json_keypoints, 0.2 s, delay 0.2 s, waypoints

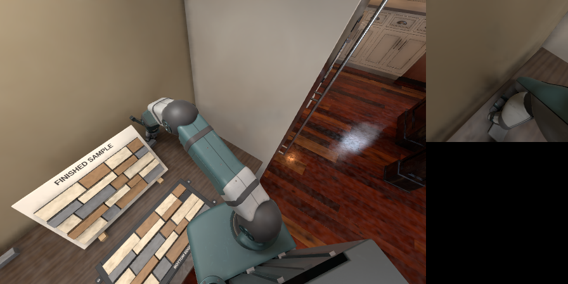R 664 316 838, -13 58 -81, 69 -53 -49, 0, tips 15 40 124, 18 52 125, 6 44 68. Base. Camera 11 149 1573, 57 -20 -80, -33 -94 0
{"arm": {"points": [679.8, 246.7, 934.7, 657.1, 321.3, 843.0, 670.9, 310.7, 833.1], "thumb": [14.9, 39.9, 123.6], "index": [17.5, 51.5, 125.3], "middle": [6.3, 43.9, 68.4]}, "base": [0.0, 0.0, 0.000]}

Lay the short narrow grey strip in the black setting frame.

{"arm": {"points": [645.1, 216.2, 935.8, 622.6, 289.9, 843.2, 637.0, 279.6, 833.7], "thumb": [15.2, 43.5, 122.8], "index": [18.1, 49.2, 124.5], "middle": [6.3, 43.9, 67.8]}, "base": [0.4, 0.0, -0.001]}
